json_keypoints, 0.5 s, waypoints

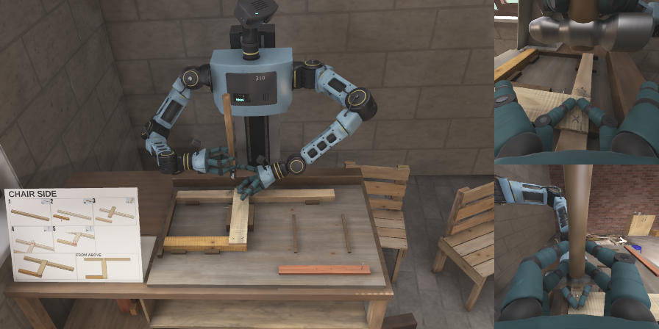R 449 -59 202, -5 100 0, 100 5 1, 16, tips 20 -15 130, 19 17 131, -19 17 131, -19 -17 131. L 451 -41 86, 18 -94 -31, -98 -18 0, 112, tips 18 91 117, 19 -91 117, -19 -8 131, -19 8 131. Base. Camera 1602 116 1083, -79 -8 -61, -6 100 -6
{"right": {"points": [454.0, -178.9, 202.2, 430.6, -59.8, 202.1, 466.5, -58.2, 202.4], "thumb": [19.5, -15.2, 130.0], "index": [18.6, 17.0, 130.5], "middle": [-18.6, 17.3, 131.0], "ring": [-18.6, -16.7, 130.5]}, "left": {"points": [430.2, 71.1, 122.6, 386.6, -53.3, 85.7, 516.0, -28.9, 85.6], "thumb": [18.4, 90.6, 116.6], "index": [18.6, -90.6, 116.6], "middle": [-18.6, -8.4, 130.7], "ring": [-18.6, 8.2, 131.1]}, "base": [0.0, 0.0, 0.000]}

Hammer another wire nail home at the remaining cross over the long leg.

{"right": {"points": [453.9, -179.1, 202.9, 438.0, -59.7, 203.0, 458.9, -58.7, 203.1], "thumb": [19.5, 9.6, 116.3], "index": [15.6, -20.0, 107.5], "middle": [-20.6, -21.6, 106.0], "ring": [-21.6, 20.3, 107.5]}, "left": {"points": [428.9, 79.1, 122.6, 385.2, -45.3, 85.6, 514.7, -20.9, 85.5], "thumb": [18.4, 91.0, 116.5], "index": [18.6, -90.0, 116.3], "middle": [-18.6, -8.6, 130.6], "ring": [-18.6, 8.4, 131.1]}}
